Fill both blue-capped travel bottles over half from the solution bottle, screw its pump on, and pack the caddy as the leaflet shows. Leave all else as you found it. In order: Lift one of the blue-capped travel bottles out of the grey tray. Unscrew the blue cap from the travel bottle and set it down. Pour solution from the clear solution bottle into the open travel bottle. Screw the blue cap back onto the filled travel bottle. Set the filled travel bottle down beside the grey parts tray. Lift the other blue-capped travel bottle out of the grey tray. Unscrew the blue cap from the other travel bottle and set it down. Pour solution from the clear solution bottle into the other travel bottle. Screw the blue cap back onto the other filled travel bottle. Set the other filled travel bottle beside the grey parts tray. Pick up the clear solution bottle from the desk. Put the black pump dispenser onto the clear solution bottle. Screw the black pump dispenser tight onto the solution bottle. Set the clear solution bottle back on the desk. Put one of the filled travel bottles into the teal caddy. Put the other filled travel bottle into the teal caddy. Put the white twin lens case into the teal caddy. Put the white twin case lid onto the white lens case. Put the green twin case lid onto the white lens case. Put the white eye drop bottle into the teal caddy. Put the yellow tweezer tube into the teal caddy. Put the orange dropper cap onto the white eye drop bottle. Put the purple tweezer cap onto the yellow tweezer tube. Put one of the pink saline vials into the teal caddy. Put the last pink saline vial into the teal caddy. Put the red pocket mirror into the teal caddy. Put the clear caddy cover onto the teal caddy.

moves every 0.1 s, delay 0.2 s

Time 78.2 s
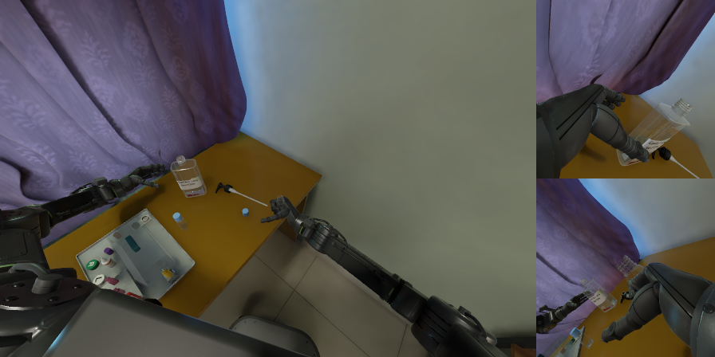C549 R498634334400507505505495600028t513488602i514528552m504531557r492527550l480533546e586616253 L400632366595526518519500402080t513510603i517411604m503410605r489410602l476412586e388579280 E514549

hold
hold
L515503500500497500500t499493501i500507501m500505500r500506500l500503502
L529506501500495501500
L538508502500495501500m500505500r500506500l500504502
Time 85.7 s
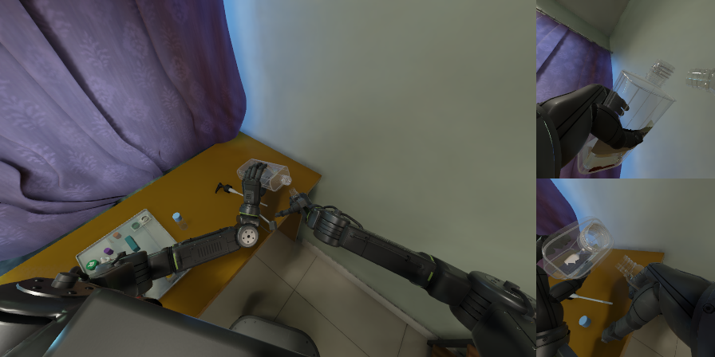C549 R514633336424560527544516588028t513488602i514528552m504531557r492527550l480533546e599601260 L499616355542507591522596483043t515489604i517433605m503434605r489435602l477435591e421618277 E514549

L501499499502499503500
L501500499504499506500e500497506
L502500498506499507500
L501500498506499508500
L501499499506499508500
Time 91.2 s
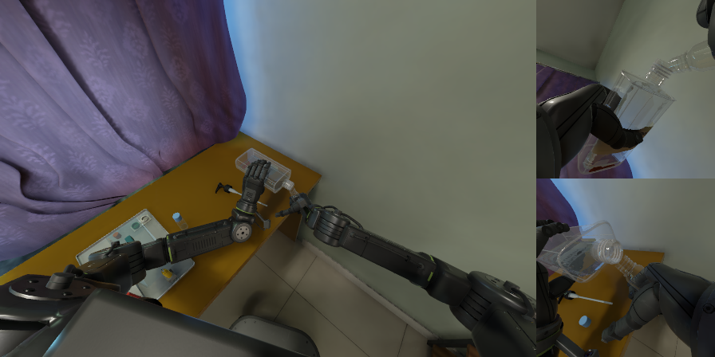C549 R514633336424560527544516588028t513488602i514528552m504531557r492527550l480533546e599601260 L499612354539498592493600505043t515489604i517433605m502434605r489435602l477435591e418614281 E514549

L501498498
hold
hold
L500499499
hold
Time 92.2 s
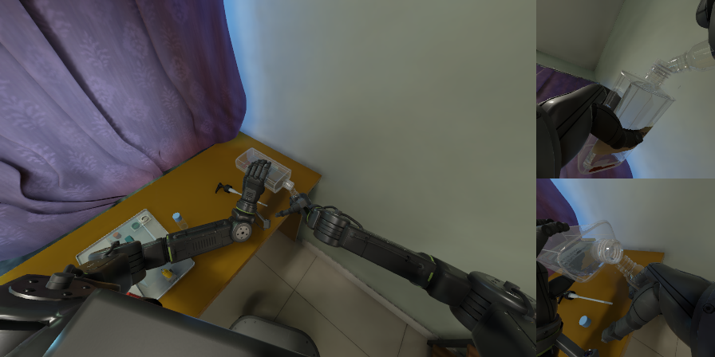C549 R514633336424559528544516588028t513488602i514528552m504531557r492527550l480533546e599601260 L500612354539497592493600506043t515489604i516433605m502434605r489435602l477435591e418614281 E514549

hold
hold
hold
hold
hold
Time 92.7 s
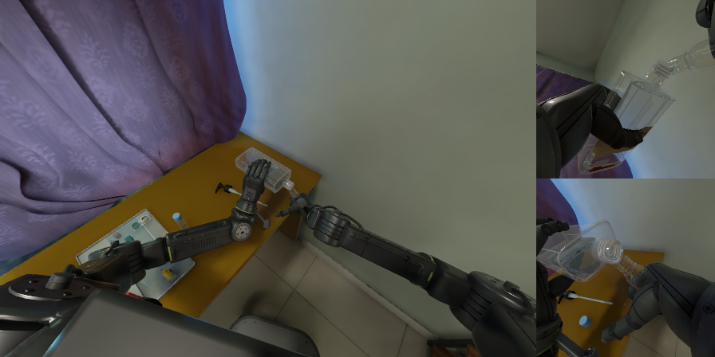C549 R514633336424559527544516588028t513488602i514528552m504531557r492527550l480533546e599601260 L500612354539497592492599507043t515489604i517433605m502434605r489435602l477435591e418614281 E514549

hold
L500499498501500501500
hold
hold
hold
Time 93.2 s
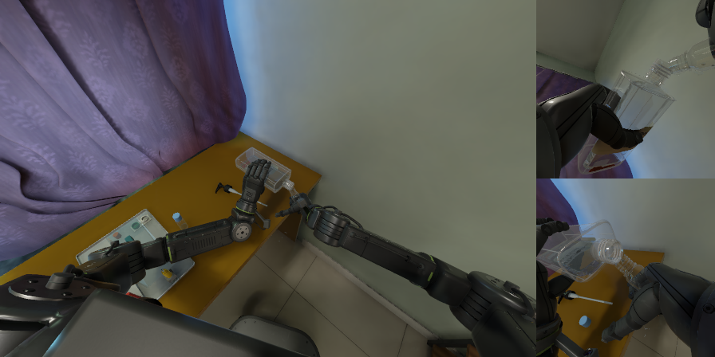C549 R514633336424559527544516588028t513488602i514528552m504531557r492527550l480533546e599601260 L500612354539497592492599507043t515489604i516433605m502434605r489435602l477435591e417614281 E514549

hold
hold
L500498499
hold
hold
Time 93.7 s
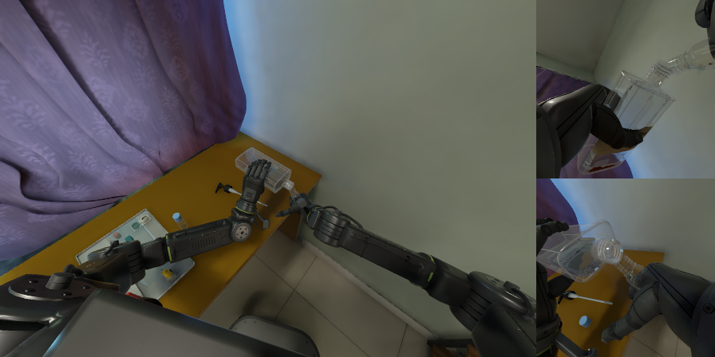C549 R514633336424559528544516588028t513488602i514528552m504531557r492527550l480533546e599601260 L500612354539497592491599507042t515489604i516433605m502434605r489435602l477435591e417613281 E514549

hold
hold
hold
hold
hold
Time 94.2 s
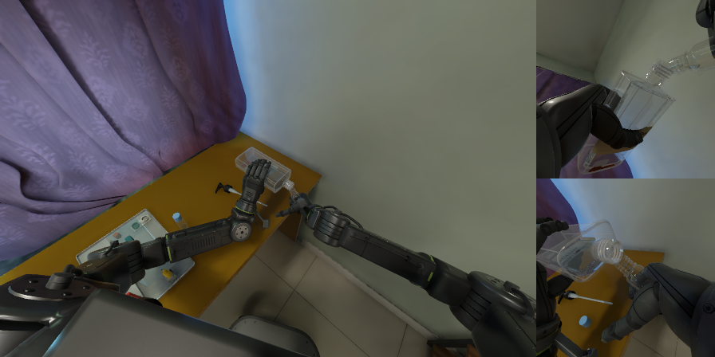C549 R514633336424559527544516588028t513488602i514528552m504531557r492527550l480533546e599601260 L500611354539497592491599507043t515489604i517433605m503434605r489435602l477435591e417613281 E514549

hold
hold
L500499499500500501500
hold
hold
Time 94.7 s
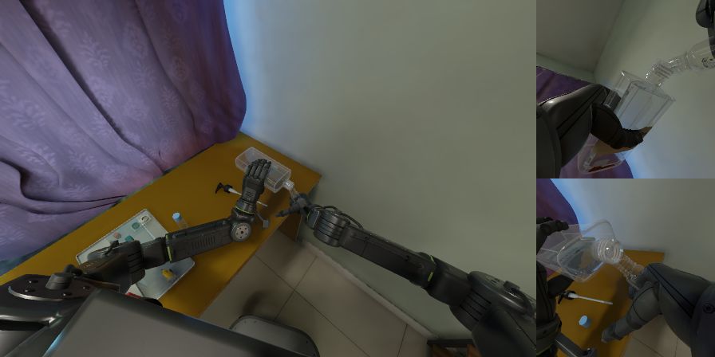C549 R514633336424559527544516588028t513488602i514528552m504531557r492527550l480533546e599601260 L500611354539497592491599507043t515489604i517433605m503434605r489435602l477435591e417613281 E514549

hold
hold
hold
hold
hold
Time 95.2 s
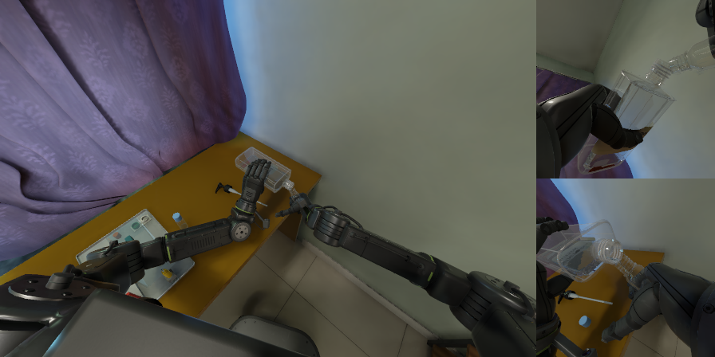C549 R514633336424559527544516588028t513488602i514528552m504531557r492527550l480533546e599601260 L499612354539497592491599507043t515489604i517433605m503434605r489435602l477435591e417613281 E514549

hold
hold
hold
hold
hold
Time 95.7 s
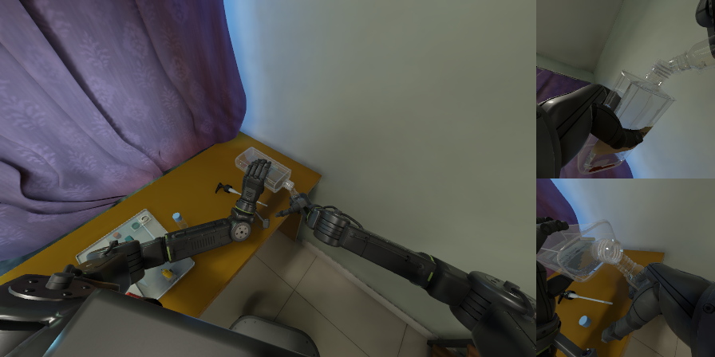C549 R514633336424559527544516588028t513488602i514528552m504531557r492527550l480533546e599601260 L499612354539497592491599507043t515489604i517433605m503434605r489435602l477435591e417613281 E514549

L501498498501500501500
hold
hold
L500499499
hold
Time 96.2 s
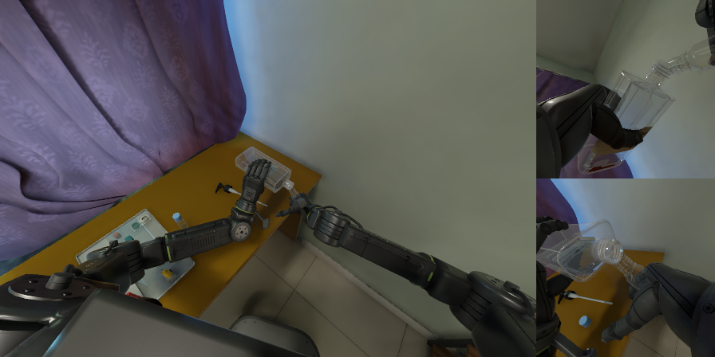C549 R514633336424559527544516588028t513488602i514528552m504531557r492527550l480533546e599601260 L500611354539497592490599508043t515489604i517433605m502434605r489435602l477435591e417613281 E514549

hold
hold
hold
hold
hold
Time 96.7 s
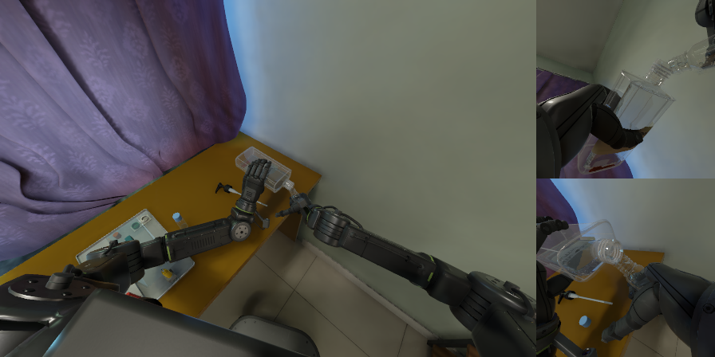C549 R514633336424559527544516588028t513488602i514528552m504531557r492527550l480533546e599601260 L500611354539497592490599508043t515489604i517433605m502434605r489435602l477435591e417613281 E514549

hold
L500502499498500497500
L500504499496500495500
L500507499494500492500
L500508499494500491500
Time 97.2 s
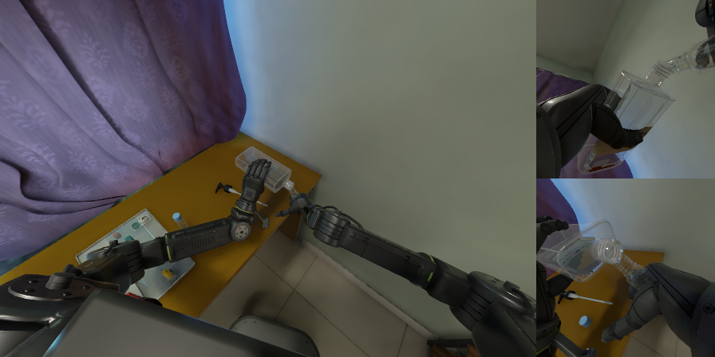C549 R514633336424559527544516588028t513488602i514528552m504531557r492527550l480533546e599601260 L500611354539497592491599507043t515489604i517433605m502434605r489435602l477435591e417613281 E514549

L500508499494500492500
L500506499495500494500
hold
L500501498
hold
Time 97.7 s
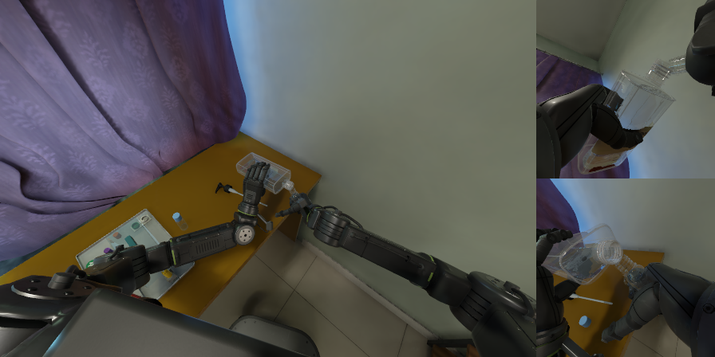C549 R514633336424559528544516588028t513488602i514528552m504531557r492527550l480533546e599601260 L499615354539501592503600498043t515489604i517433605m502434605r489435602l477435591e420616279 E514549

L500499499500500500500
L500499499
hold
hold
hold
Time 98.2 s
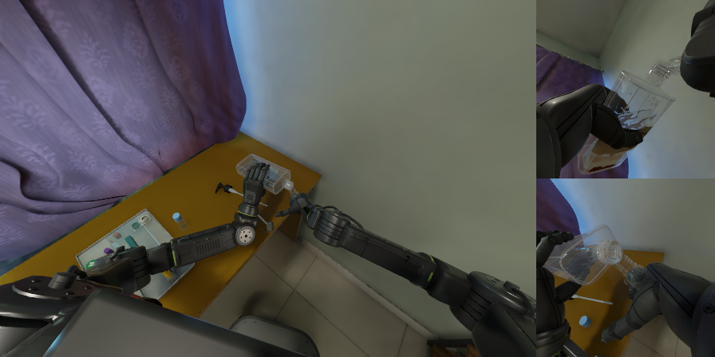C549 R514633336424559528544516588028t513488602i514528552m504531557r492527550l480533546e599601260 L499616354539501592504600497043t515489604i517433605m502434605r489435602l477435591e420616279 E514549

hold
hold
L500499499497500496500e502500502
L499500500493500491500
L497502501489500487500
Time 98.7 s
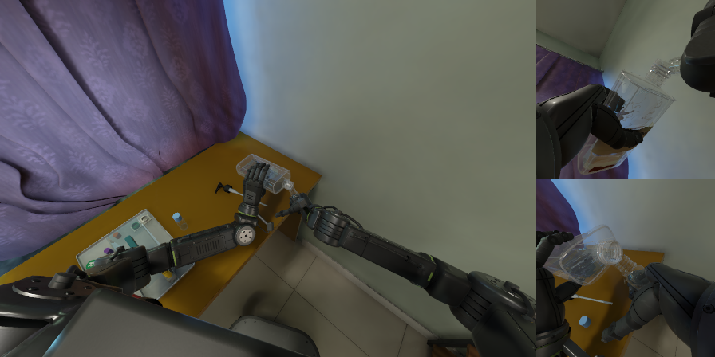C549 R514633336424559527544516588028t513488602i514528552m504531557r492527550l480533546e599601260 L499616354539501592504600497043t515489604i517433605m502434605r489435602l477435591e420616279 E514549

L496505502487500485500
L495507503487500483500
L495507503487500483500
L495508503486499483500
L494508503486500483500
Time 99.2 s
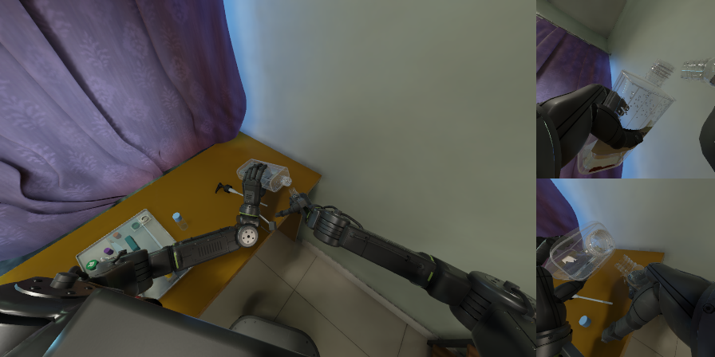C549 R514633336424560527544516588028t513488602i514528552m504531557r492527550l480533546e599601260 L498618355540508591523596481043t515489604i517433605m503434605r489435602l477435591e422618277 E514549

L494508504486500483500
L493508504486500483500e502503496
L491508504486500483500e499501497
L487508504486501484500
L476507506486505486500
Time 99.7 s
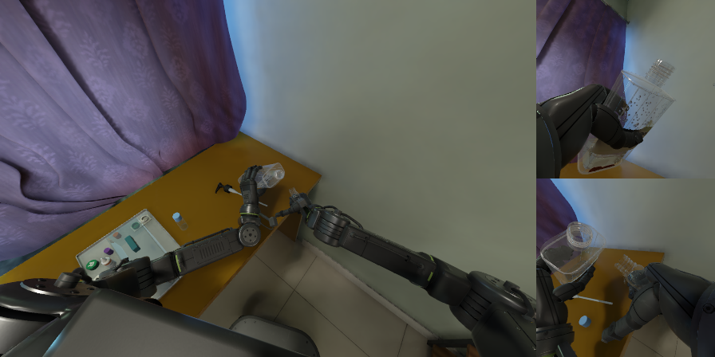C549 R514633336424560527544516588028t513488602i514528552m504531557r492527550l480533546e599601260 L496622358544516588547580462043t515489604i517433605m503434605r489435602l477435591e423620274 E514549

R499500499501501500500 L463505508486509488500
R496500499503501503500 L451503510486512490500
R492501500506502506500 L443502510486514492500
R489502501509502508500 L440501511487515492500
R487503502510502510500 L439502511487516492500
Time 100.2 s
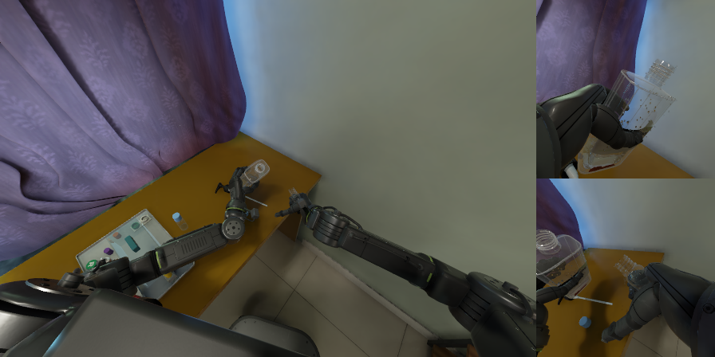C549 R513633336424558529545515588028t513488602i514528552m504531557r492527550l480533546e598602260 L484626361556525579557558442043t515489604i517433605m503434605r489435602l477435591e412615272 E514549

R486503502511502511500e483523485 L439502511487516492500
R486503502511503512500e480525483 L439502511488516493500e464451501
R485502501511503512500 L440502511487515493500e472454504
R486502501511503512500 L439502512487515493500e480458508
R486503501511503512500 L439502512487515492500e487461513
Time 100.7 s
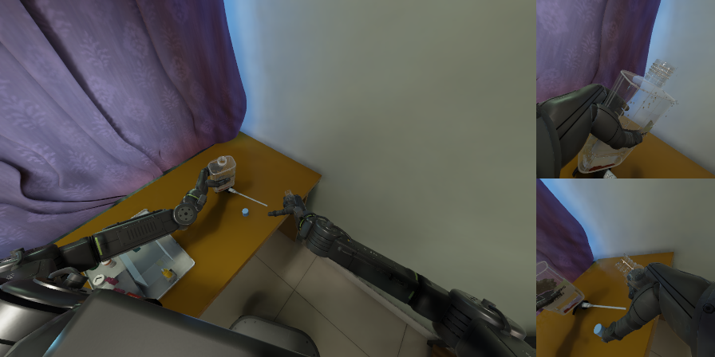C549 R508634337418542538546509589028t513488602i514528552m504531557r492527550l480533546e592611254 L458627365577530557546537419043t514489604i517433605m503434605r489435602l477435591e391594271 E514549

R486503501511503511500 L440504512486515492500
R487503501510503510500 L447510510487513493500
R490503501508502508500 L458518507489511495500
R494502500505502506500 L474523503493507497500
L488523500496504498500
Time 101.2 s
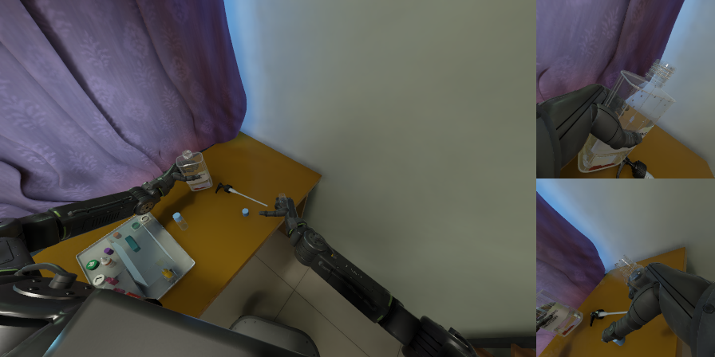C549 R501634339414521546548503588028t513488602i514528552m504531557r492527550l480533546e579623244 L432630370590529532528516406043t514489604i517433605m503434605r489434602l477435591e385579276 E514549

L498516499
L501507499
hold
hold
hold
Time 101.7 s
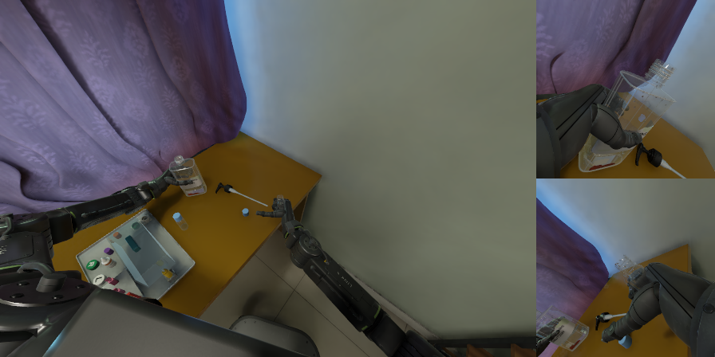C549 R499635339414514548549502587028t513488602i514528552m504531557r492527550l480533546e572626239 L426638371593527524522509403043t513489604i517433605m503434605r489434602l477435591e389583281 E514549

hold
L501501498
L501503498500501501500
L501505499
L501504499
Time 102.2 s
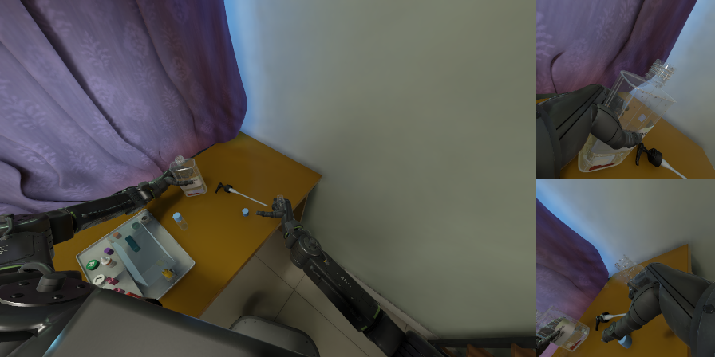C549 R499635339414514549549502587028t513488602i514528552m504531557r492527550l480533546e572626239 L425638371593527524522509403043t513489604i517433605m503434605r489434602l477435591e390584281 E514549

L501498499
hold
hold
hold
hold
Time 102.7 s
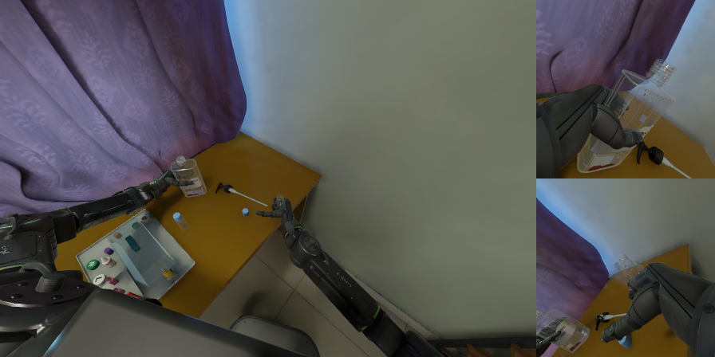C549 R499635339414514549549502587028t513488602i514528552m504531557r492527550l480533546e572626239 L426639371593528523521509403043t515489604i517433605m503434605r490434602l477435591e390584281 E514549

hold
Lt499479496i500509499m500508499r500503500
Lt500493500i500503500m500503500r500501500
L500499499500500499500t500501500i500499500m500499500r500499500l500499500
Lt500501500i500499500l500498500
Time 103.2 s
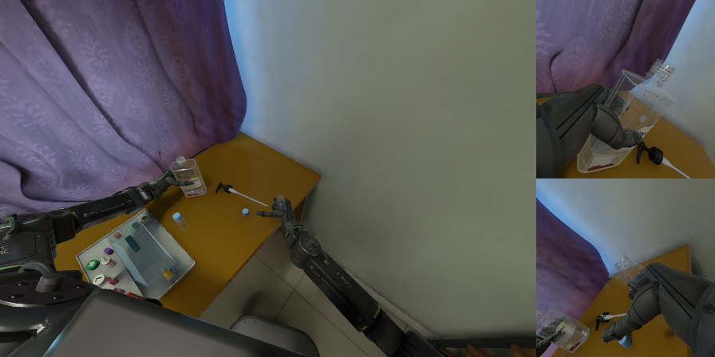C549 R499635339414514549549502587028t513488602i514528552m504531557r492527550l480533546e572626239 L426639371593528523521509403043t514489604i517433605m502434606r489434602l476435591e390584281 E514549

Lt500501500i500498500m500498500r500498500l500497500
Lt500502500i500498500m500498500r500497500l500497500
Lt500506500i500494500m500495500r500494500l500493500
Lt499509500i501490500m501490500r500489500l500489499
Lt499513500i501486500m501486500r500486500l500487497
